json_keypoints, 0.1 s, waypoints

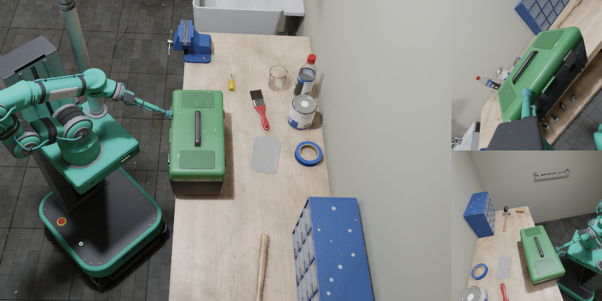R 255 307 188, 62 59 -52, 25 -78 -58, 40. Camera 1127 -371 1641, -35 42 -84, 70 71 6
{"arm": {"points": [180.7, 236.9, 250.2, 248.0, 330.6, 205.7, 263.0, 284.1, 170.9]}}

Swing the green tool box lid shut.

{"arm": {"points": [186.9, 229.9, 303.6, 249.4, 318.2, 243.8, 261.6, 268.2, 212.8]}}
